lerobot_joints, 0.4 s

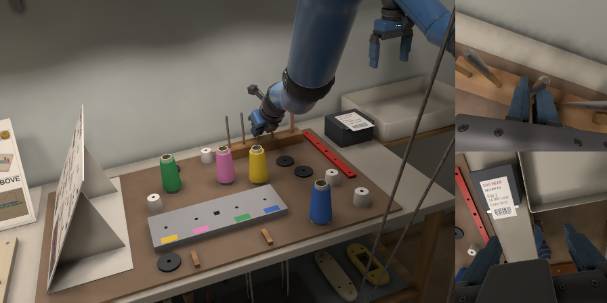R joints 4 26 88 0 -114 -4, 577 -251 272, 0 0 -100, 0 -100 0, 94. L joints -12 27 42 -26 -33 -140, 689 142 79, 63 11 -76, 18 -98 0, 11. Torso joints 845. Base. Camera -410 529 694, 84 -21 -51, -30 -95 -10
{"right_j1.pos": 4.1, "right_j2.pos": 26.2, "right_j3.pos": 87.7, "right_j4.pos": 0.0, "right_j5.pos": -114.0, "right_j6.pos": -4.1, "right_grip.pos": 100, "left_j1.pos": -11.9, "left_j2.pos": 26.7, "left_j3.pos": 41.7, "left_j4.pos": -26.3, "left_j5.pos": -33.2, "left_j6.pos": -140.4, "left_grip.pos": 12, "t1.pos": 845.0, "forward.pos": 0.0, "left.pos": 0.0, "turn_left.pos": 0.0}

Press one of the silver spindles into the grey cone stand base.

{"right_j1.pos": 4.1, "right_j2.pos": 26.2, "right_j3.pos": 87.8, "right_j4.pos": 0.0, "right_j5.pos": -114.0, "right_j6.pos": -4.1, "right_grip.pos": 100, "left_j1.pos": -11.9, "left_j2.pos": 25.5, "left_j3.pos": 45.4, "left_j4.pos": -24.7, "left_j5.pos": -35.5, "left_j6.pos": -142.3, "left_grip.pos": 0, "t1.pos": 845.0, "forward.pos": -0.1, "left.pos": 0.1, "turn_left.pos": 0.0}
